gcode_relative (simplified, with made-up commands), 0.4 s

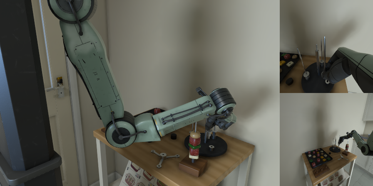R 574 -169 132, 11 52 -84, 98 -21 0, 0, tips 19 45 149, 22 64 151, 8 54 76, -13 52 68. Base. Camera -253 -614 584, 65 69 -32, 73 -69 -1

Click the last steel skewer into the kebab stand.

G91 G1 X7.0 Y-11.7 Z-16.4 A0.7 B-0.3 C1.9 S0.0
